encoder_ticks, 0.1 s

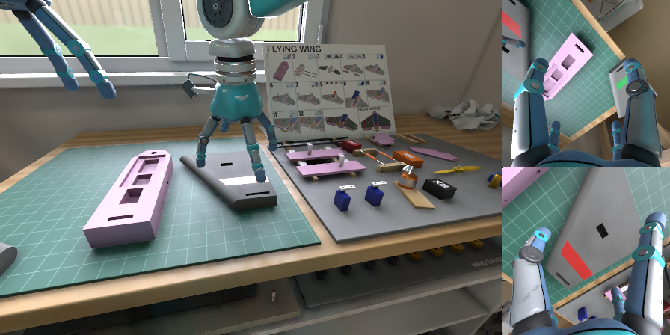R joints 101 9 -99 57 -76 68 -51, 524 44 74, 12 0 -99, 44 -90 5, 126, tips 0 -70 123, 94 0 111, 0 70 123, -94 0 111. L joints 90 72 -74 119 -77 88 -101, 398 253 198, 0 0 -100, -97 -23 -1, 126, tips 0 73 123, 73 0 123, 0 -73 123, -73 0 123. Torso joints 411. Base. Head 3 28. Camera 168 5 231, 88 4 -46, 5 -100 0
3200,2152,921,2700,1187,2819,1473,126,0,-70,123,94,0,111,0,70,123,-94,0,111,3069,2869,1211,3404,1170,3047,900,126,0,73,123,73,0,123,0,-73,123,-73,0,123,411,0,0,2048,2080,2362

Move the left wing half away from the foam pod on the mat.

3173,2129,908,2676,1171,2798,1465,126,0,-70,123,97,0,108,0,70,123,-97,0,108,3069,2869,1211,3404,1171,3047,900,126,0,73,123,73,0,123,0,-73,123,-72,0,123,411,0,0,2048,2080,2361
